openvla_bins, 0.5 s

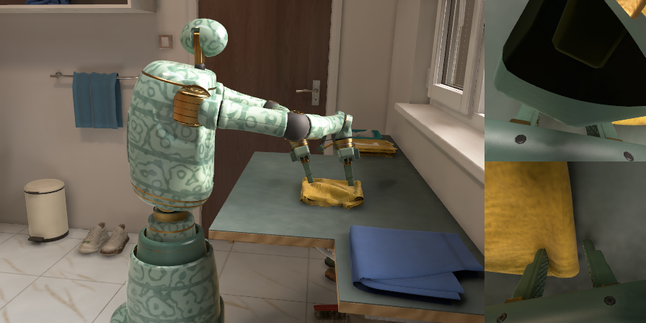R 380 72 1571, 16 99 0, 15 -2 99, 43. L 245 63 1598, 28 96 -2, -16 3 -99, 42. Base. Camera 1289, 1 -97 -26

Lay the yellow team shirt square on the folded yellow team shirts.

127 129 121 105 127 132 53 126 129 122 104 127 130 48 128 128 128
